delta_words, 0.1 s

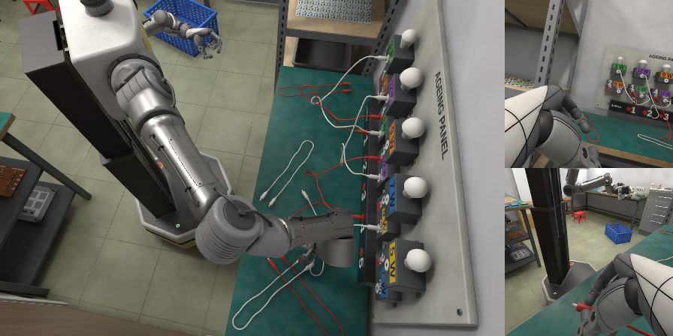R 54 969 220, -49 85 -20, -32 4 95, 0, tips 18 38 122, 19 60 124, 7 49 67, -11 47 60. L -173 928 981, 48 52 -71, -86 42 -27, 11, tips 17 -32 122, 18 -70 124, 7 -47 80, -11 -44 71. Base. Camera 1868, -2 90 45, 100 2 0

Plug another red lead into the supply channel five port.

R right 4 up 4 near 3 ccw 9 tipright 3 open 1t501506498i501495498m500500500r500500500 L right 0 open 1t500500500i500500499m500500500r500500500
